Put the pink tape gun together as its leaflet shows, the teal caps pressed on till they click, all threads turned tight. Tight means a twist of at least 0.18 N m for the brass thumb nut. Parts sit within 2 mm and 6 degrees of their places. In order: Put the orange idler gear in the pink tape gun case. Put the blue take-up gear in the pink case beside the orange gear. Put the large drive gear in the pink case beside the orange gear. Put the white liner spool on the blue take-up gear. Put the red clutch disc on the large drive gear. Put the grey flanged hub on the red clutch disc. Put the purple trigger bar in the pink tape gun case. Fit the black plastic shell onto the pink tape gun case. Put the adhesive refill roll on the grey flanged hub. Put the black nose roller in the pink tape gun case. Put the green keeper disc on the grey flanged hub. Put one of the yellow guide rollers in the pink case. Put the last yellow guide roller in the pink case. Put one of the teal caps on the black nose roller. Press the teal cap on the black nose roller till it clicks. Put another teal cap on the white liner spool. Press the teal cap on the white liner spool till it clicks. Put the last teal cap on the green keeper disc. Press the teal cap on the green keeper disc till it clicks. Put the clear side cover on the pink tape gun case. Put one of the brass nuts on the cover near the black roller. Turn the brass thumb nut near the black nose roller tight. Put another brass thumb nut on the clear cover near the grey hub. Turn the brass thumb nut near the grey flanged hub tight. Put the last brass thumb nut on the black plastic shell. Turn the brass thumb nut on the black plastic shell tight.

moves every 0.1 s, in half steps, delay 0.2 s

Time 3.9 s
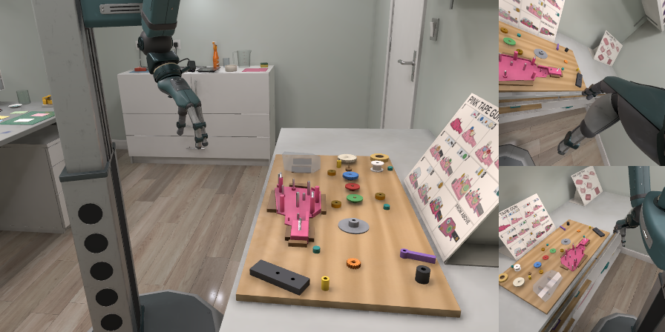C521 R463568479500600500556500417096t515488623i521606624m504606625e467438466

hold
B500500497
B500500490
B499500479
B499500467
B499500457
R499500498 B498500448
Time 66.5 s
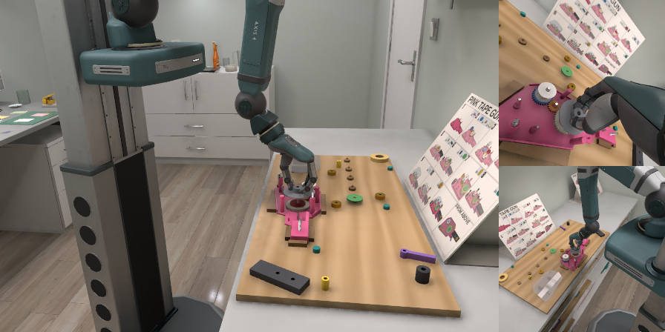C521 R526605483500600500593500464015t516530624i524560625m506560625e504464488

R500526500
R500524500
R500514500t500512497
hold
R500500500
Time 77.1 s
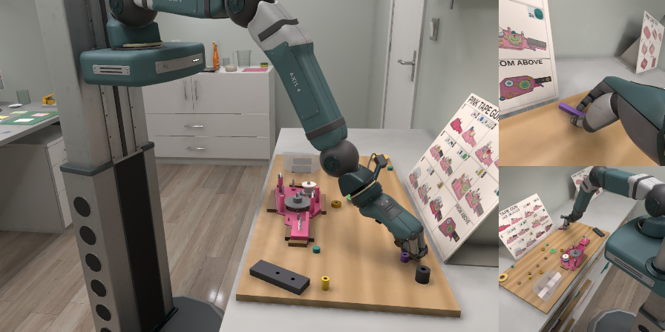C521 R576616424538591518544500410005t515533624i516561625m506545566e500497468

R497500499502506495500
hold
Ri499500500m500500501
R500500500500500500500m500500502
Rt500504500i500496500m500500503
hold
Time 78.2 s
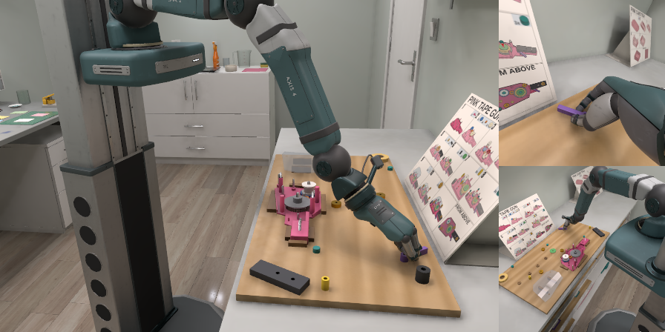C521 R575616424547587518536500407001t516535624i516558626m507543574e499497467

Rt501514495i503486494m500500497
R500496500t502516494i503485494
R500478500m500500497
R498456501499498503500m500500497
R494442510494486516500t501514495m500500497
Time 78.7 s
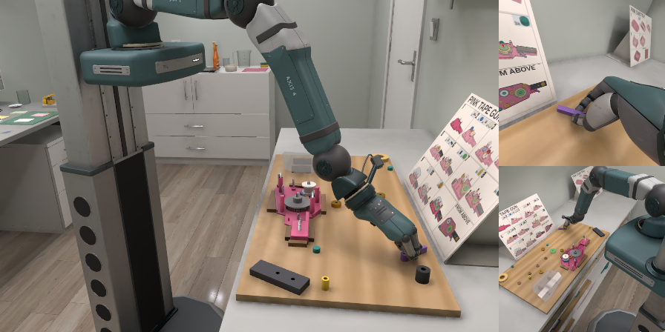C521 R575615424547587518536500407000t516536623i517556625m507543571e499497467

R488442521490470531500m500500497
R483462530488460539500
R481486534488454544500t502514495m500500497
R480500536490448545500
R477502535492446544500m500500497
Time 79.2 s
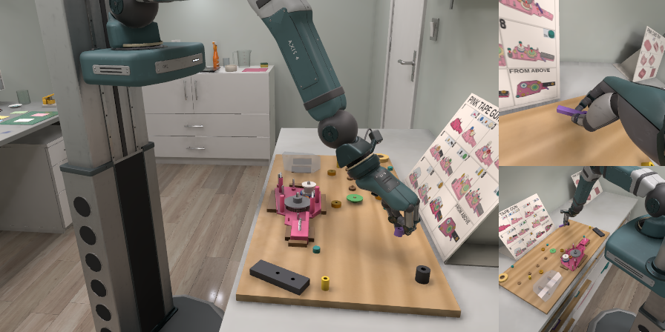C521 R571604429522596519556503417000t515537623i517556625m507544567e499482469

R475502536493446541500
R475502536494444538500
R472502535497442537500m500501498
R470502534499442536500
R470502534501440535500
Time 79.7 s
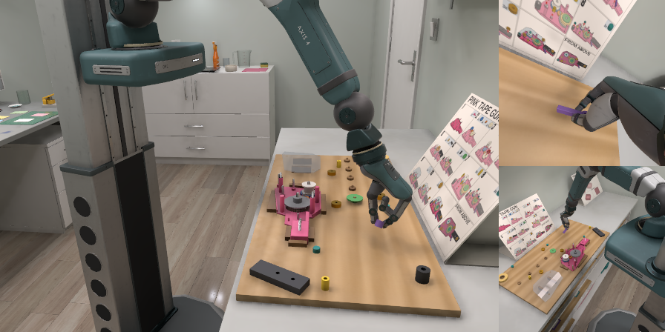C521 R563605437477597510584525452000t516537623i517556625m507544564e501478472

R470502534505440533500
R467502533507438532500
R466500532507438530500
R464498532511438528500
R464498531513440527500
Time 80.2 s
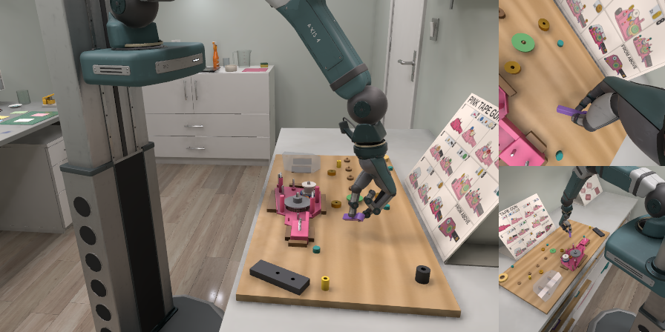C521 R553605445448585491585552502000t516537623i517556625m507545562e503480475

R463498529515440526500
R462498527518440525500
R464496526520438524500
R466496525523440520500
R465494523525442519500t503514495
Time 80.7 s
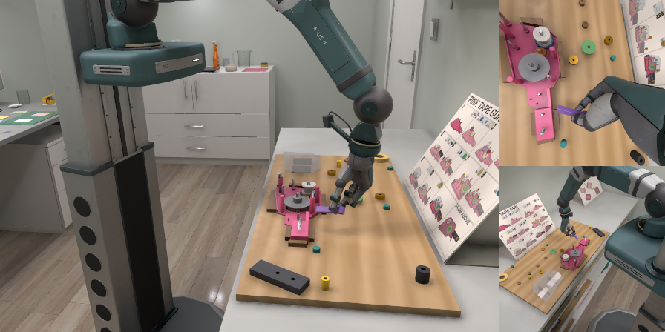C521 R543604452441575470556565551000t516537623i517556625m507545562e505482478

R464494522527444520500
R464494522531444519500
R466496521533446518500
R467494520535448517500
R469494519538448515500
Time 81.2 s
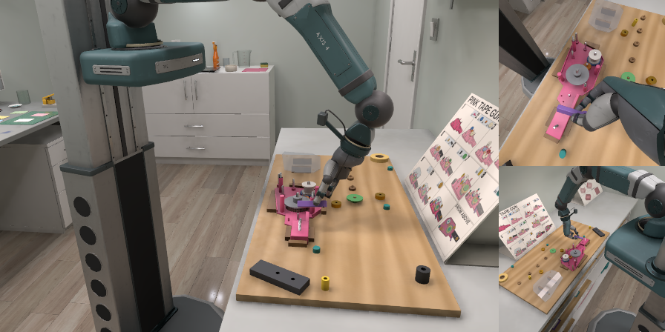C521 R534602458448575458508553584000t516536623i517556625m507545562e506484480

R468496517540450514500
R470498516542454513500
R472504516544456512500
R475514516543460511500
R483532510530474508500
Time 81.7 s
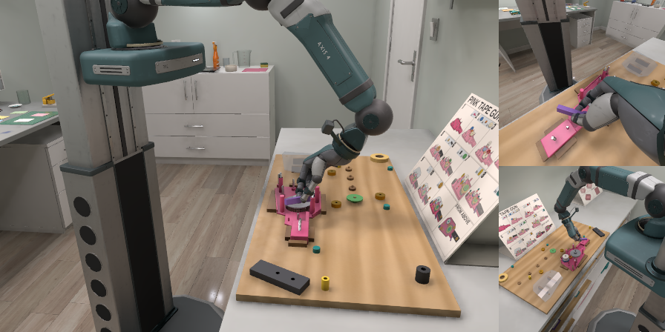C521 R526601463456583465462519591000t516536623i517556625m507545562e507489481

R490546507515488504500
R497534504505496502500
R501512502
hold
R500500500499500498500
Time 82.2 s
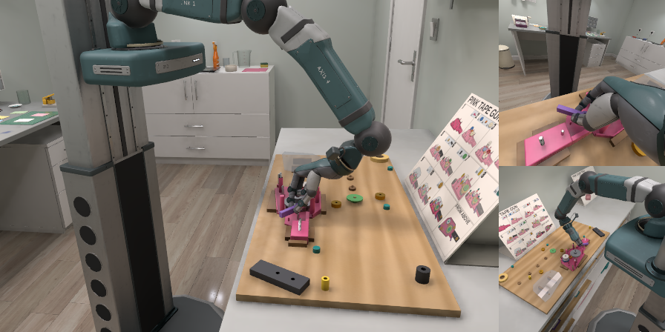C521 R523609465457586474447499585000t516536623i517556625m507545562e507501481

hold
hold
R497500499496502497500
R497502499494504496500
R497504499493504494500
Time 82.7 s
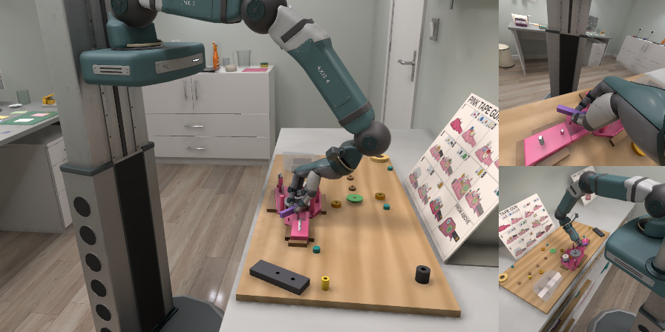C521 R523609465458587473447500585000t516536623i517556625m507545562e507500481

R497506499493504494500
R497506499
R500506500
R500506500
R500506500
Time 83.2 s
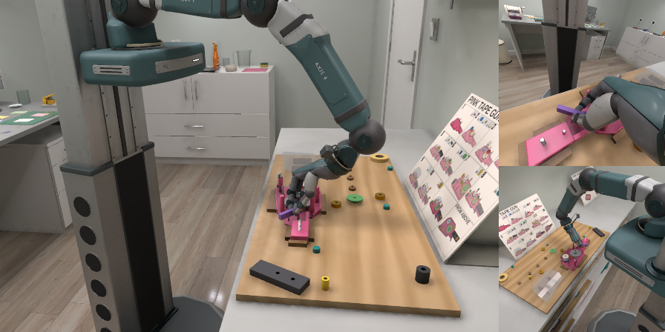C521 R522611465460587470450507586000t516536623i517556625m507545562e507497481

hold
R499502503
R498500501
R497500499t503514495
R498500496500502500500
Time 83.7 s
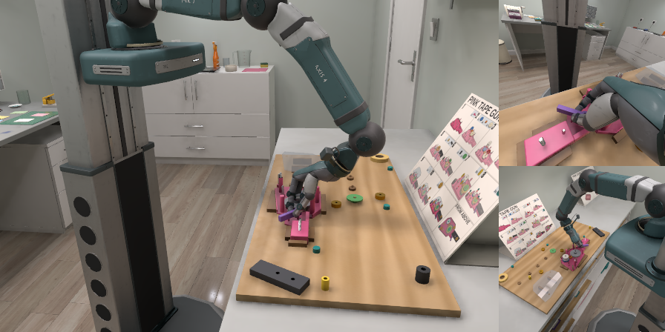C521 R522612465460587470450507586000t516536623i517556625m507545562e507498481

R500502496
R504502498
hold
R503502501
R501502502
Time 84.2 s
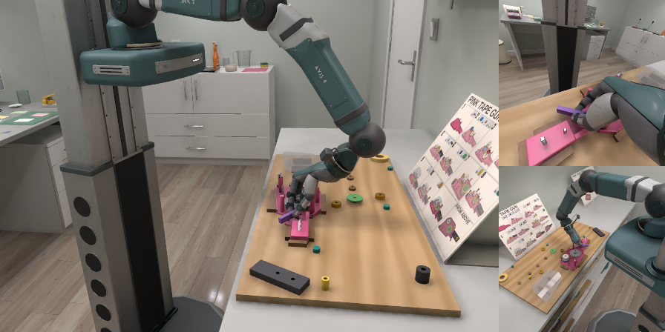C521 R522612465460587470450507586000t517536623i517556625m507545562e507499481

hold
R501502502
R500506500500500500500
R500508500
R499506498
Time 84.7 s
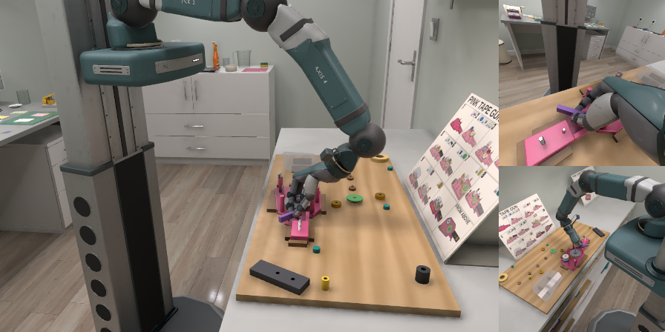C521 R522612465460587470450507586000t517536623i517556625m507545562e507499481

hold
R500500500
hold
R500500500t503511497i501489496
Rt501504499i500496499
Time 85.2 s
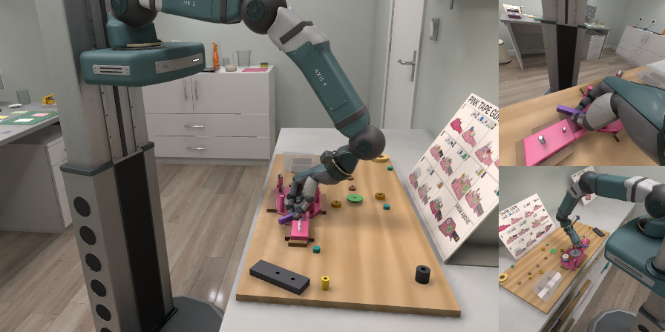C521 R522614465460587470450507586000t517536623i517556625m507545562e507501481

R500498500t500499500i500501500
R500496500t500497500i500503500
R500494500t500495500i500505500
R500486500t499482500i499519500m500499505
R499470498497502499500t499478501i499523500m500499506
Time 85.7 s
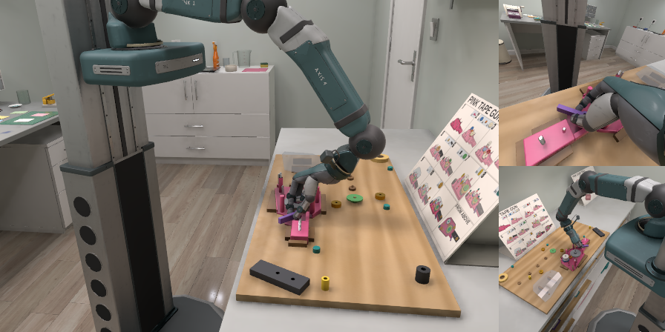C521 R522613465460587470450507586003t517534624i517559625m507545562e507500481

R498448492488512497500i499518500m500501507
R495432485478524495500t499491500i499509500m500500506
R491440477470536492500m500500506
R492458473465546492500
R493474470463552491500t500499500
